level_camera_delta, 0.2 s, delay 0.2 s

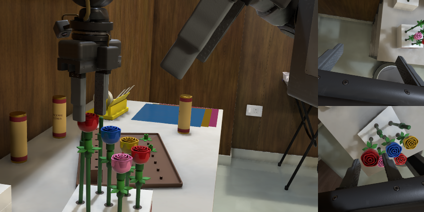R -108 182 677, 0 100 0, 49 0 87, 46. L 34 42 385, -48 87 13, 27 0 96, 110. Base. Camera 451, 1 24 97, 100 -6 0

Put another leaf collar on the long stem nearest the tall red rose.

R507472538500497499500 L501500500 B500500500
